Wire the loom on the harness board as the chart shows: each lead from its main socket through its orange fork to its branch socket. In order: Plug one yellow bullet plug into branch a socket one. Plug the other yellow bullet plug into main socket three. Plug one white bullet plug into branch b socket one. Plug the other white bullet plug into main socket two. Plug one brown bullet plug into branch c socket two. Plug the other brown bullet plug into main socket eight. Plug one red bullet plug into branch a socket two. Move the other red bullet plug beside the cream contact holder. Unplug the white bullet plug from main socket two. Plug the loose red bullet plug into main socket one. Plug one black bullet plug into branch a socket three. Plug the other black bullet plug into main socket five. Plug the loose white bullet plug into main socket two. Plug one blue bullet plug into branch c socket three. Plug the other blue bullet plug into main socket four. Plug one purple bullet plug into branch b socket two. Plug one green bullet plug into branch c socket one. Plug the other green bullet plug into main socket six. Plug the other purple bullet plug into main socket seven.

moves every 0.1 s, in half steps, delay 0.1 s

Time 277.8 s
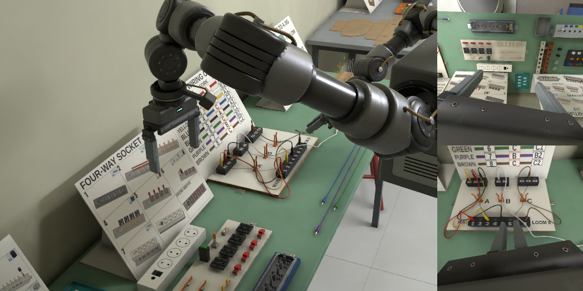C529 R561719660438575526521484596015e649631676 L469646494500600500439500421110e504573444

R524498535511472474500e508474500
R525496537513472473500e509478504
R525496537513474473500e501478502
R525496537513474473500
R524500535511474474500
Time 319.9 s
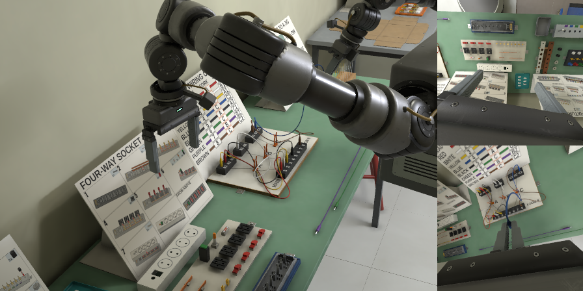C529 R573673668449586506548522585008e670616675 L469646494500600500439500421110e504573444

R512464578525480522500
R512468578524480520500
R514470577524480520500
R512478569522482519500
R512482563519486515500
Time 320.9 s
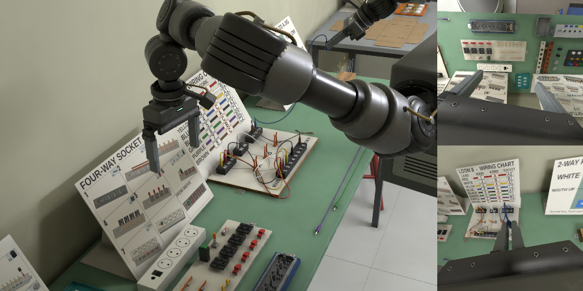C529 R578661699425565514519501598008e689621670 L469646494500600500439500421110e504573444

hold
R500500500
hold
hold
hold
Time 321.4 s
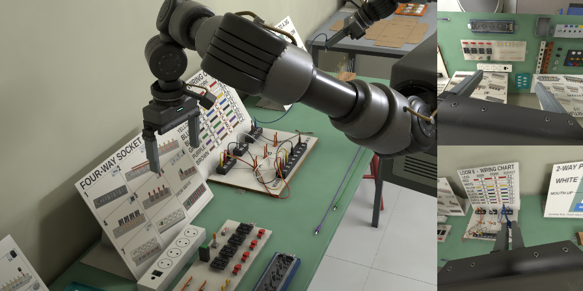C529 R578661699425564514519500598008e689622670 L469646494500600500439500421110e504573444

hold
hold
hold
hold
hold
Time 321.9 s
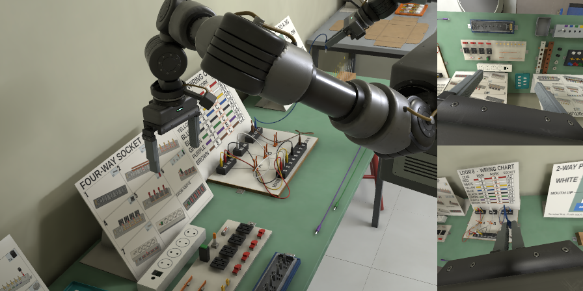C529 R578661699425564514519500598008e689622670 L469646494500600500439500421110e504572444

hold
R503504503
R505510509
R507522517
R507530523
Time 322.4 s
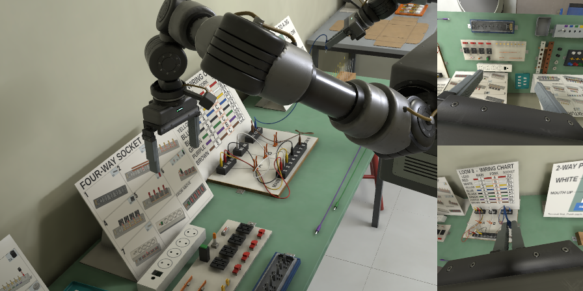C529 R579663700425564514519500598008e690622670 L469646494500600500439500421110e504572444

R507538525
R509544524
R508550521e500506500 Le500500500
R507552517
R503548512
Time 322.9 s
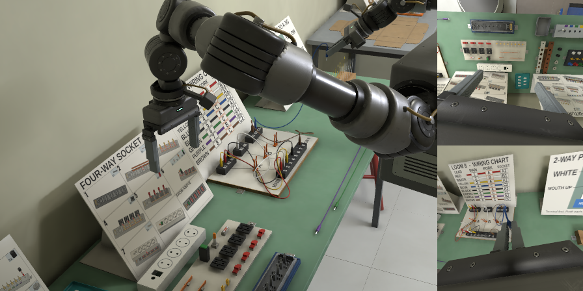C529 R581674706425564514519501598008e689624670 L469646494500600500439500421110e504572444

R505550511
R503544510
R502536508
R502526506
R501516504
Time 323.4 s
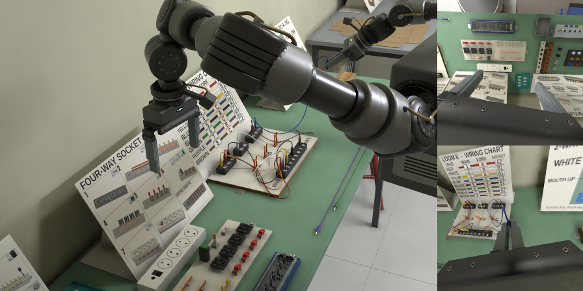C529 R582685709425564514519500598008e688627670 L469646494500600500439500421110e504573444

hold
R500502500
hold
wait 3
R497508503500502500500
R492520509
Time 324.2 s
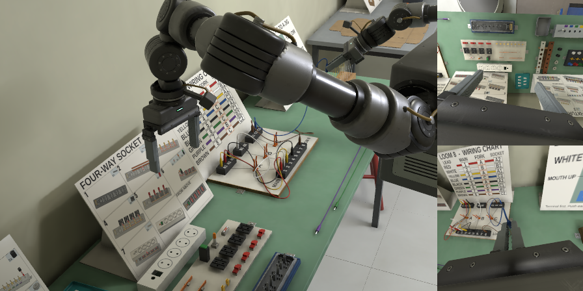C529 R582686709425564514519500598008e688628670 L469646494500600500439500421110e504572444

R485538513500506500500
R480552518500510500500
R470566519500512500500
R461572515500514500500
R452570499502516499500
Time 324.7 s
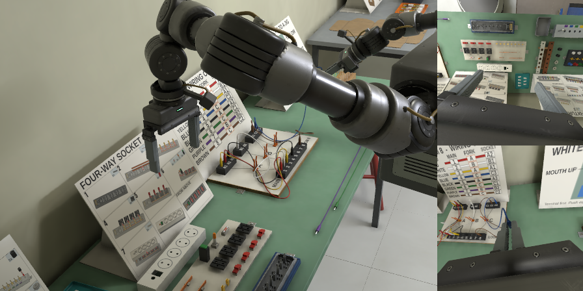C529 R576699713426564519526501597008e679634673 L469646494500600500439500421110e504572444

R446564480502516499500
R440550459500516500500e450524506
R437536439500516500500
R436524423500514500500
R439518409500510500500
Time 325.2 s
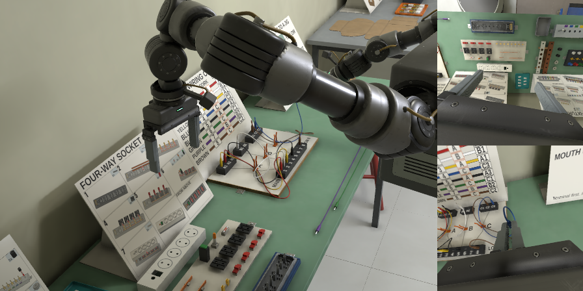C529 R561712704430565530539500592008e665641674 L469646494500600500439500421110e504573444

R445512403500506500500
R450508400501504502500
R454506397
R459506393e446518495
R465508393
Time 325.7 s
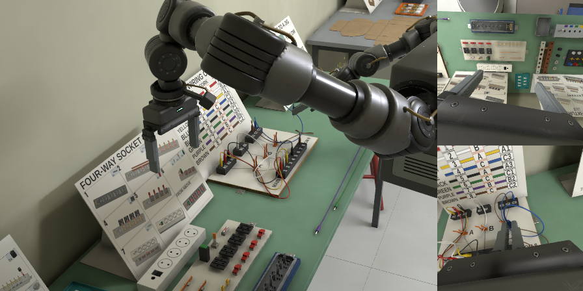C529 R548715679431564533543500590008e653647673 L469646494500600500439500421110e504572444

R473516398
R484526407499500498500
R491532419
R500540435
R505546453
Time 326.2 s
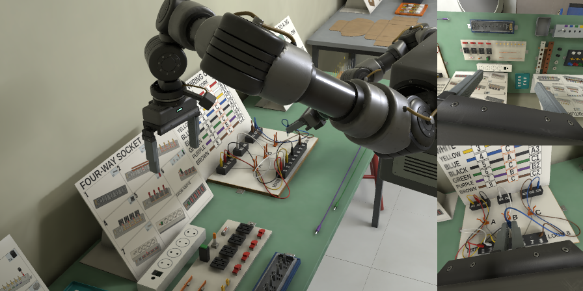C529 R543721655431565533543500590008e643655670 L469646494500600500439500421110e504572444

R504546472
R502540487
R501532496
R502528499
R500522500
